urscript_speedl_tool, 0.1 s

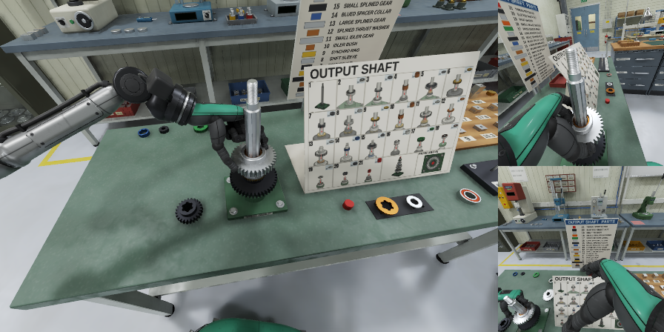R 300 -29 279, -61 79 7, 11 0 99, 96, tips 15 -12 123, 21 106 124, 4 106 125, -13 107 122, -28 104 102. L -9 275 274, 42 84 -35, -78 14 -61, 43, tips 16 -8 124, 16 -88 126, 6 -45 63, -10 -43 56, -22 -42 51. Base. Camera 432, -2 75 66, 100 3 0

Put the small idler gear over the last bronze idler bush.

speedl(in_tool([0.000, 0.000, 0.000, 0.00, 0.00, 0.00]), a=5) # right
rq_move(0) # right
set_thumb([0.000, 0.000, 0.000]) # right
set_index([0.000, 0.000, 0.000]) # right
set_middle([0.000, 0.000, 0.000]) # right
set_ring([0.000, 0.000, 0.000]) # right
set_little([0.000, 0.000, 0.000]) # right
speedl(in_tool([0.000, 0.000, 0.000, 0.00, 0.00, 0.00]), a=5) # left
rq_move(181) # left
set_thumb([0.000, 0.000, 0.000]) # left
set_index([0.000, 0.000, 0.000]) # left
set_middle([0.000, 0.000, 0.000]) # left
set_ring([0.000, 0.000, 0.000]) # left
set_little([0.000, 0.000, 0.000]) # left
set_base([0.000, 0.000, 0.00])
